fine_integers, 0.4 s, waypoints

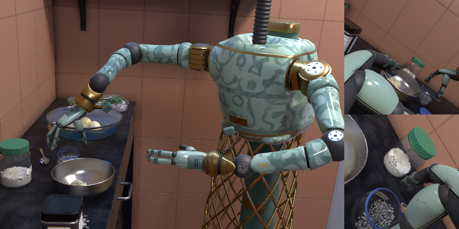R 465 -359 80, -1 0 -100, 92 -40 0, 81, tips 13 -7 104, 18 86 105, 3 86 105. L 397 -49 141, -23 -97 -12, -97 24 -4, 81, tips 13 10 103, 17 -89 104, 3 -89 105. Camera 1154 561 559, -74 -59 -31, -63 77 6
46501,-35909,8011,-26278,-17162,70,8060,1292,-720,10406,1807,8597,10533,346,8607,10543,39714,-4874,14090,10827,-14344,10116,8060,1305,1039,10281,1743,-8929,10377,296,-8917,10531

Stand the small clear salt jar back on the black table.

42778,-34199,15212,-26399,-17084,-3,8038,1273,-794,10366,1800,8596,10550,353,8628,10541,39640,-4855,14122,10825,-14346,10119,8060,1310,1053,10275,1746,-8935,10374,303,-8851,10527
